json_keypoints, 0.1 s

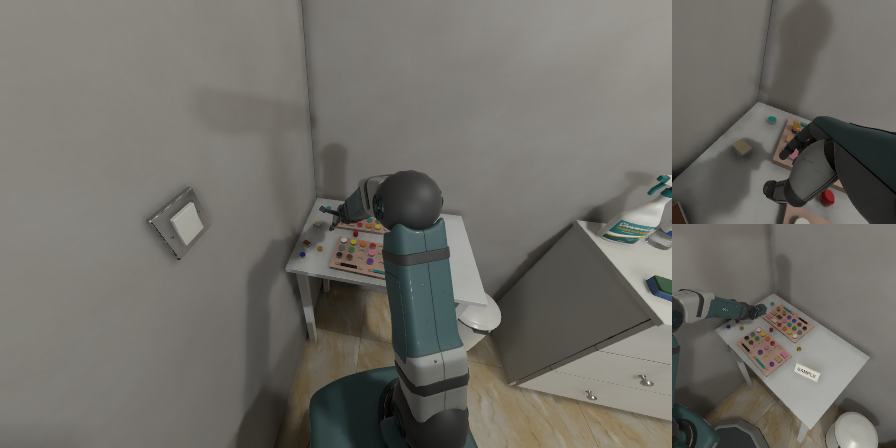R 687 67 61, 18 38 -91, 90 -44 0, 22, tips 15 21 124, 15 72 126, 6 43 74. Base. Camera 22 160 687, 72 -11 -68, -15 -99 0
{"arm": {"points": [665.6, 21.6, 169.9, 668.2, 76.0, 60.9, 706.2, 57.6, 60.8], "thumb": [15.2, 20.5, 124.0], "index": [15.5, 72.3, 125.5], "middle": [6.5, 43.3, 73.8]}, "base": [0.0, 0.0, 0.000]}

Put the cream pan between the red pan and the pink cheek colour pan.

{"arm": {"points": [691.7, 44.5, 152.3, 701.4, 107.3, 48.4, 738.8, 87.5, 48.5], "thumb": [15.3, 20.3, 124.0], "index": [15.5, 72.4, 125.5], "middle": [6.4, 43.4, 73.3]}, "base": [0.1, 0.0, 0.000]}
